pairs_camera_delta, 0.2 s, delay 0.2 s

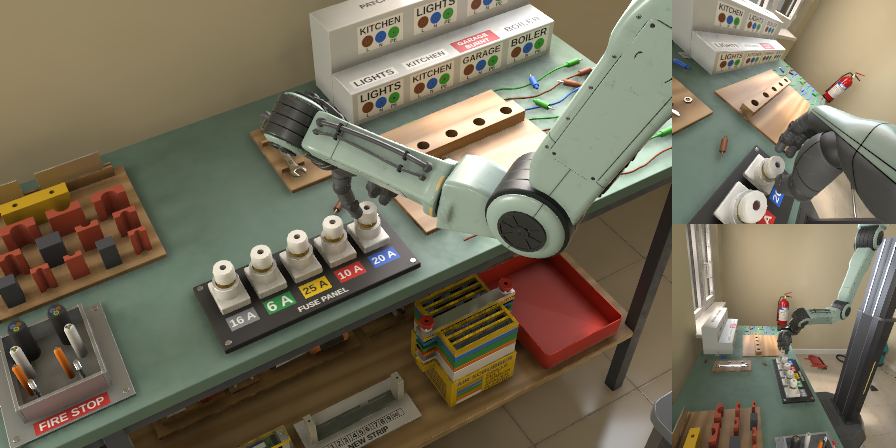R 49 -39 1258, 7 70 71, 82 -45 36, 32, tips 11 31 147, 32 80 150, 8 84 150, -13 51 68. Base. Camera 975, -6 -70 -71

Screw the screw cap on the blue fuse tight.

position x=+7 y=-61 z=-45 rotation rx=-0.6 ry=-7.7 rz=-7.7 grip=+9 thumb thumb_x=+8 thumb_y=-5 thumb_z=+2 index index_x=-1 index_y=+6 index_z=+0 middle middle_x=+0 middle_y=+2 middle_z=+0 ring ring_x=+0 ring_y=-3 ring_z=+11 | base forward=+0 left=+0 turn_left=+0.0
